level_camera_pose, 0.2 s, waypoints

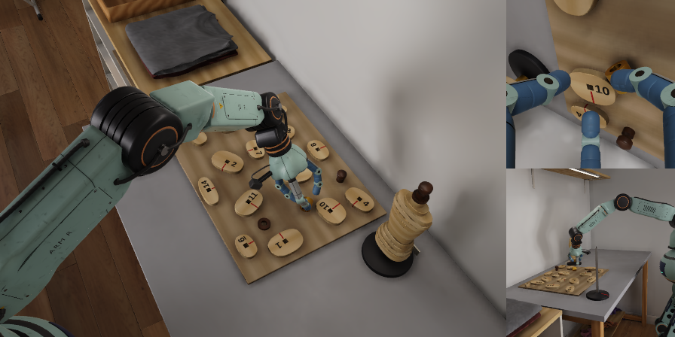R 147 883 585, 46 84 -30, 3 32 95, 41, tips 0 -28 146, 25 14 146, -25 14 146. Base. Camera 961, 2 80 60, 100 -2 0
R537721396546584470503532595041t500500500i500500500m500500500 B500500500

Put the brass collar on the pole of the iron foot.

R536722398530595487528504596041
